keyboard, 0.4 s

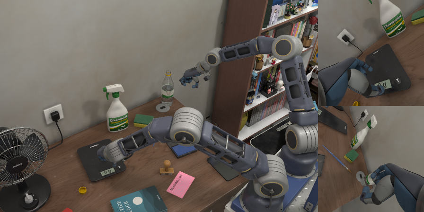R 166 1055 1417, 0 100 0, -94 0 34, 17, tips 14 19 91, 14 60 91, 5 36 62, -8 34 55. L -194 1179 1046, 6 99 14, 75 5 -65, 31, tips 12 -9 104, 12 -70 105, 5 -37 62, -8 -34 55. Camera 1263, 1 64 77, 100 -2 0

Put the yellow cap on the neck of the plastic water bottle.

R> d1 w1 L> a63 s62 k6 e9 j3
